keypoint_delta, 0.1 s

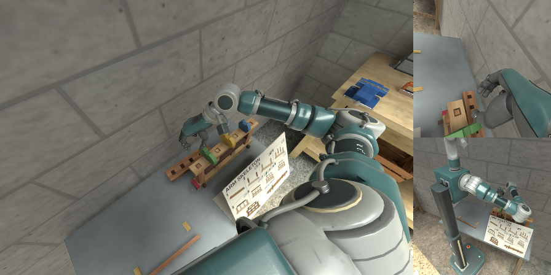R -43 523 313, 1 99 -16, -100 1 -1, 32, tips 15 23 124, 23 70 125, 6 70 126, -10 40 66, -21 39 60. Base. Head -27 56. Camera 866, 0 83 56, 100 0 0

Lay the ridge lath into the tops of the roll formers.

R462503466498499486490499503t500501500i500500500m500500500r500500500l500500500 B500500500
